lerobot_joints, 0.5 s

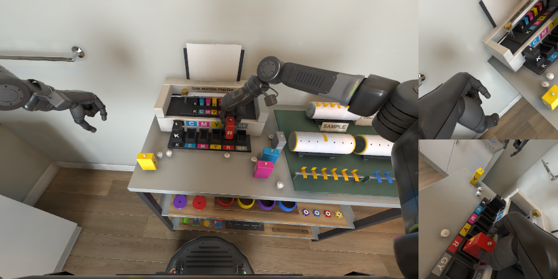R joints 91 31 -99 76 122 -57 -56, 521 -77 113, 0 -1 -100, 1 100 -1, 12, tips 15 28 124, 15 65 125, 7 45 63, -10 43 56, -22 42 51. L joints 45 75 -31 117 74 -72 20, 442 343 192, 0 -1 -100, -96 27 0, 21, tips 15 -22 124, 15 -72 126, 7 -44 74, -10 -40 66, -21 -39 59. Torso joints 317. Base. Head 0 50. Camera 81 2 562, 62 0 -78, 0 -100 0
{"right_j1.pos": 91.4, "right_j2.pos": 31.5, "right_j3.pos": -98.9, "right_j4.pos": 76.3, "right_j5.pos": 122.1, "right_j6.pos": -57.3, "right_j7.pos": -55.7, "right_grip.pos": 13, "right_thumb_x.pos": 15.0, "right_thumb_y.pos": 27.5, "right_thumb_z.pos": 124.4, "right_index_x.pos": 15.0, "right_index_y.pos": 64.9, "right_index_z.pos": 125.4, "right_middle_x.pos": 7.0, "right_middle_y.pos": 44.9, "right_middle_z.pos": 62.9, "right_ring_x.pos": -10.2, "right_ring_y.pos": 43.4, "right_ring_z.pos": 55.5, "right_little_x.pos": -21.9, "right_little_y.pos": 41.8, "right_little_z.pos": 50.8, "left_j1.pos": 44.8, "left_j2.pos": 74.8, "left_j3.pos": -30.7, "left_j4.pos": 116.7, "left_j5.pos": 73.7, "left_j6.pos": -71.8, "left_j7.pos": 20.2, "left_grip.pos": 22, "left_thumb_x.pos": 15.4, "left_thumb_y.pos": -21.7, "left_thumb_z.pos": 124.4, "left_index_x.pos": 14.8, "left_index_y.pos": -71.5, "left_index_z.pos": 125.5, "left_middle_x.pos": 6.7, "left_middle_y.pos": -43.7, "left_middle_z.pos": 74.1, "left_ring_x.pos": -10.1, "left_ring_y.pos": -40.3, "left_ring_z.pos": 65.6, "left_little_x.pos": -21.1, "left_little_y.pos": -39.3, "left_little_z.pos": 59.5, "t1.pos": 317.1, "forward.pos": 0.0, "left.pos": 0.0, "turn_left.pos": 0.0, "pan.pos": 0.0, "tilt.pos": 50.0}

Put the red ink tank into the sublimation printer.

{"right_j1.pos": 89.4, "right_j2.pos": 31.8, "right_j3.pos": -99.4, "right_j4.pos": 76.5, "right_j5.pos": 120.7, "right_j6.pos": -55.0, "right_j7.pos": -55.0, "right_grip.pos": 0, "right_thumb_x.pos": 16.3, "right_thumb_y.pos": 44.9, "right_thumb_z.pos": 119.6, "right_index_x.pos": 17.7, "right_index_y.pos": 48.0, "right_index_z.pos": 120.2, "right_middle_x.pos": 6.9, "right_middle_y.pos": 44.4, "right_middle_z.pos": 63.2, "right_ring_x.pos": -10.4, "right_ring_y.pos": 42.8, "right_ring_z.pos": 55.6, "right_little_x.pos": -21.5, "right_little_y.pos": 41.8, "right_little_z.pos": 50.8, "left_j1.pos": 44.8, "left_j2.pos": 74.8, "left_j3.pos": -30.7, "left_j4.pos": 116.7, "left_j5.pos": 73.7, "left_j6.pos": -71.8, "left_j7.pos": 20.2, "left_grip.pos": 21, "left_thumb_x.pos": 15.6, "left_thumb_y.pos": -21.6, "left_thumb_z.pos": 124.5, "left_index_x.pos": 14.8, "left_index_y.pos": -71.3, "left_index_z.pos": 125.5, "left_middle_x.pos": 6.6, "left_middle_y.pos": -43.9, "left_middle_z.pos": 74.2, "left_ring_x.pos": -10.2, "left_ring_y.pos": -40.5, "left_ring_z.pos": 65.2, "left_little_x.pos": -21.5, "left_little_y.pos": -39.3, "left_little_z.pos": 59.6, "t1.pos": 317.2, "forward.pos": 0.0, "left.pos": 0.0, "turn_left.pos": 0.0, "pan.pos": 0.0, "tilt.pos": 50.0}
